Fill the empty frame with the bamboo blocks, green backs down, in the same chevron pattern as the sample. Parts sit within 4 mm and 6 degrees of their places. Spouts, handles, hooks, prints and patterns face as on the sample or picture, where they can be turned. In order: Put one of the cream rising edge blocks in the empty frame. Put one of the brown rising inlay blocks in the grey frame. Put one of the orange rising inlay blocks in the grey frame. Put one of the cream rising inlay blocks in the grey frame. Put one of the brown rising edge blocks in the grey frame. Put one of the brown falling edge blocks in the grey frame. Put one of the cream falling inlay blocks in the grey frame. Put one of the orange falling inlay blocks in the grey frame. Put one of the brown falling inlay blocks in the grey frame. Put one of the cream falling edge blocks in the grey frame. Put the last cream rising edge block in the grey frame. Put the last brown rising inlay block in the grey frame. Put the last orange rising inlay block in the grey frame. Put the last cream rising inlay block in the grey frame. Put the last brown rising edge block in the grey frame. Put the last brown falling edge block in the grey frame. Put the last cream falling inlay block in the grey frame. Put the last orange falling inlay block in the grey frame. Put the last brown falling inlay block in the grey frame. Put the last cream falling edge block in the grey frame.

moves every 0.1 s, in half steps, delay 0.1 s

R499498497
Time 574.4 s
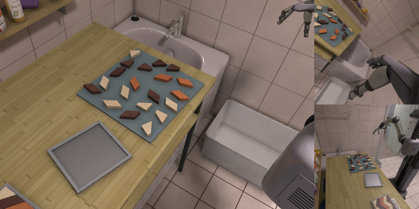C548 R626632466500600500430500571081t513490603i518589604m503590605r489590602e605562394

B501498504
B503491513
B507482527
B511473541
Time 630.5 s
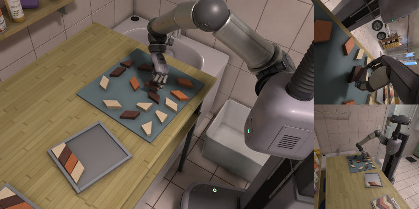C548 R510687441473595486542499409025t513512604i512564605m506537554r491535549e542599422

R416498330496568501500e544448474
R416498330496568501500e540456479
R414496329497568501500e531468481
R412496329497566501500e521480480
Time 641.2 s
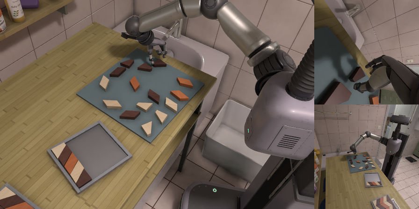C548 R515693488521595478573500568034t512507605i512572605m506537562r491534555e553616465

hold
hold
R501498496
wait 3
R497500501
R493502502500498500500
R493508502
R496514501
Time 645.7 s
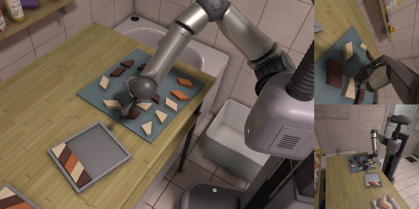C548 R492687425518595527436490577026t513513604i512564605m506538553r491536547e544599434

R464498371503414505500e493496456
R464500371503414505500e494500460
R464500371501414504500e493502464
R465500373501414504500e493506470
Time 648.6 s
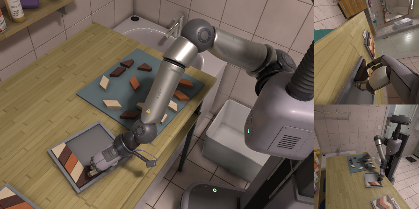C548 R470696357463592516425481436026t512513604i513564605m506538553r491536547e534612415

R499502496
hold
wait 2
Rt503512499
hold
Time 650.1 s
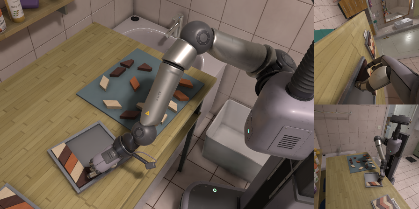C548 R470697357464592516425481436028t512512605i513565605m506538553r491536547e534613415

R502482501t500496500i500504500
R503472503500502500500i500504500m500499502r500499502
R504462508500506500500t501499500m500500505r500499504
R503456518499516497500m500500506r500498505
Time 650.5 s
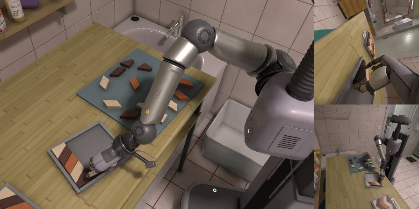C548 R470694357464592516425481437034t512507605i513570605m506537554r491535548e535611415

R502456528496526494500m500500505r500499505
R501464542490540491500m499500504r500499504
R501474557487554487500m499499504
R502484572483568486500
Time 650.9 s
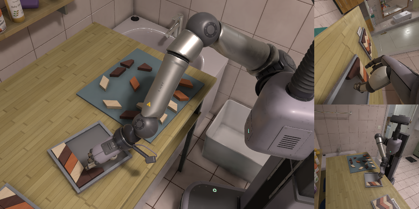C548 R470689360467593518418482445033t513508605i513570605m506537560r491534554e537606415

R502492585482578486500r500500501
R504496592477582486500
R505498594476584490500
R505498596473586493500
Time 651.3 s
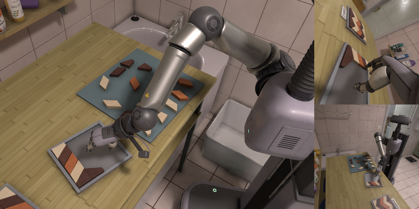C548 R470687372481597518403485481033t513508605i513570605m505536562r491534555e538604418

R505498596474586496500
R505498596473588498500e503502537
R507498597474586502500e504502539
R507498597473586504500e504504539
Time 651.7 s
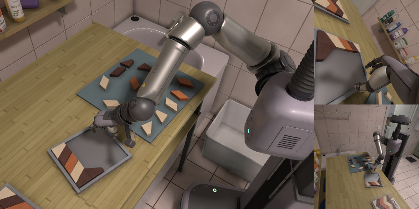C548 R471687386491599510404489527033t513508605i513570605m505536562r491534555e539603423

R509498597474586508500e504504539
R509498595475586511500
R509500595477588514500
R509502595480586517500
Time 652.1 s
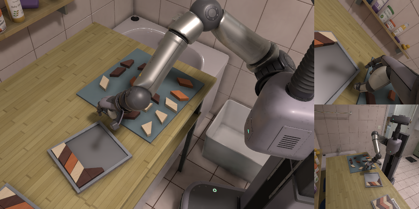C548 R472687401490600500427493568033t513508605i513570605m505536562r491534555e540604429

R510506594481586519500
R510512587485580520500e500512525
R508518578488574519500e496518524
R509524564490562518500
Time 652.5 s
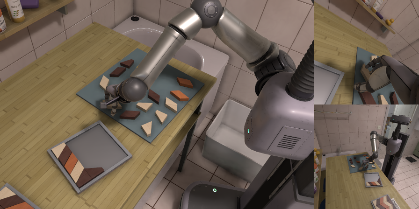C548 R473688417478598496469497595033t513508605i513570605m505536562r491534555e540605435

R507528551493548515500
R505526535496534511500
R505524525498524508500
hold
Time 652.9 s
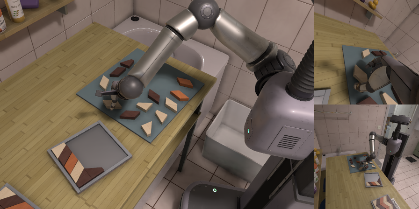C548 R474692424471596498492500600033t513508605i513570605m505536562r491534555e540607436

hold
hold
hold
hold
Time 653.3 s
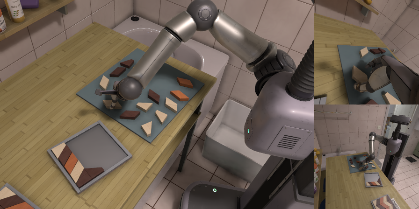C548 R474694426469595499498500600033t513508605i513570605m505536562r491534555e539609436

R500510500t500505500i500495500
R498518499
R498522499i500495500
R498518499t500504500i500495500
Rt500504500i500495500
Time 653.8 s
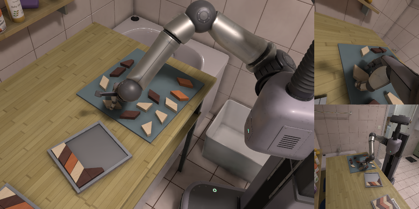C548 R473696426469595499498500600025t513513605i513565605m505536562r491534555e538610435

R503506499t500504500i500495500
Rt500504500i500495500
Rt500504500i500495500
Rt500505500i500494500
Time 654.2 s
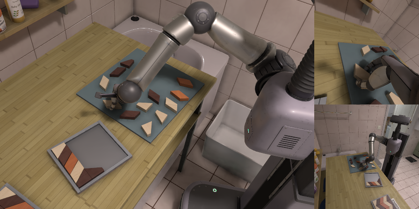C548 R473697426469595499498500600018t513517605i513559606m505536562r491534555e538611435

R501496498t500505500i500494500
R501488498t500502499i500497499
R501476498t500506499i501493498m500500499r500500499
R500464494t500511498i501489497m501500497r500500497
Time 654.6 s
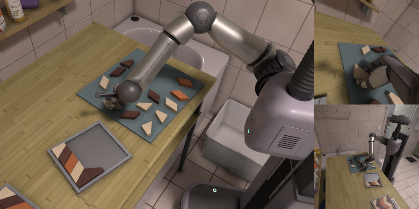C548 R473697426469595499498500600016t513518605i513557606m505536562r491534555e538610435

R499454489t500512497i501489497
R498452474498500499500t501513497i502488497m500500497e509482499
R495456456494498498500i502488497m500500497r500500498
R492468434490496499500r500500498
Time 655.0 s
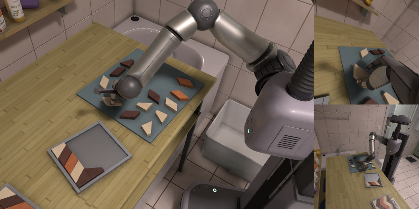C548 R473691424469595499498501600014t513520604i513556605m505536559r491534552e539607435

R487478412485496500500m500500497r500500498
R485488390484494499500r500500498e484512457
R482494374481494500500e479522449
R480498365479492500500m500500498r500501498e477528442
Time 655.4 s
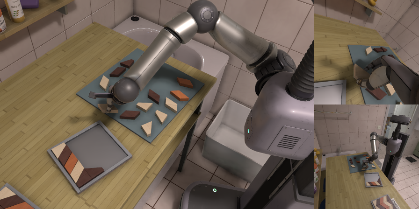C548 R471687409470595490496509600014t513520604i513556605m505536555r491534550e537608429

R480500361479492500500e478532438
R480498359477492499500
R480500359477492499500m500501499r500501499
R482500368480492498500
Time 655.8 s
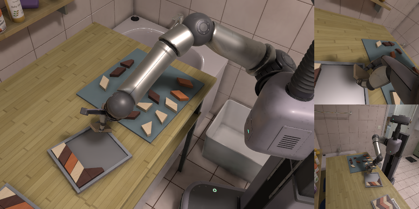C548 R468687390471594480492518598014t513520604i513556605m505536554r491535548e535612422

R484504381482494498500
R488512401485494500500
R490520421487496500500e491542455
R493522443
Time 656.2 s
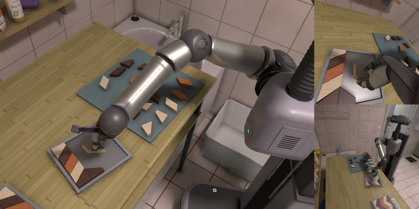C548 R465688372473592471489528596015t513520604i513556605m505537553r491536548e533617411

R495522463494498500500
R499514479
hold
hold
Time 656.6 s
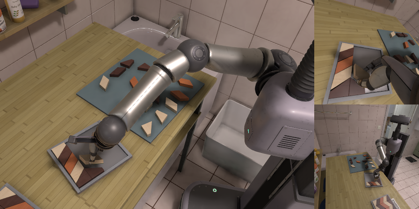C548 R464691366473591467488531594015t513520604i513556605m505537553r491536548e532622407

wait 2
R499500502497500501500
R499504504
R498514506
R499524504498500499500
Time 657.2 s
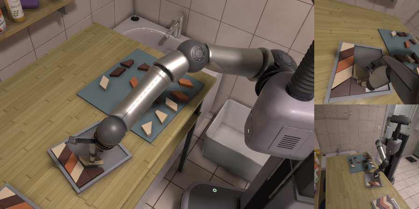C548 R464692366473590466488532594015t513520604i513556605m505537553r491536548e532623407

R499528502
R498524499
R497518497
R496512494
